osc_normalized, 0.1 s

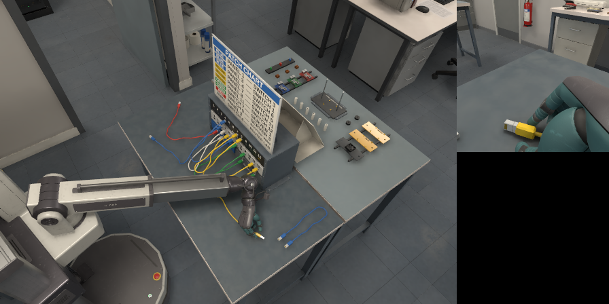R 566 -578 14, 7 -57 -82, -99 -13 0, 8, tips 16 28 122, 15 66 123, 6 36 87, -9 31 78, -18 32 70. Base. Camera 49 -868 1400, 44 40 -80, 67 -74 0

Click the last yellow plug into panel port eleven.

[0.000, 0.000, 0.000, 0.000, 0.000, 0.000, 0.95, 0.000, 0.000, 0.000, 0.000, 0.000, 0.000, 0.000, 0.000, 0.000, 0.000, 0.000, 0.000, 0.000, 0.000, 0.000, 0.000, 0.000, 0.000]
